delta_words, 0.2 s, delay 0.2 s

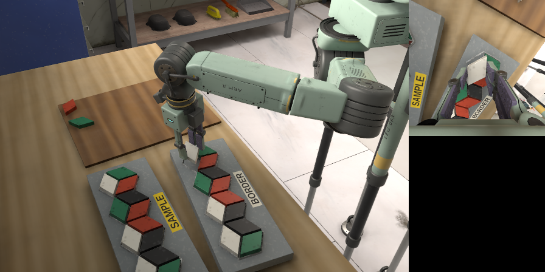R -38 632 736, 9 99 11, 65 -14 75, 37. Camera 712, 0 63 78, 100 0 0

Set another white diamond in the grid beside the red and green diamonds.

R right 2 down 5 near 2 tipaway 0 close 37
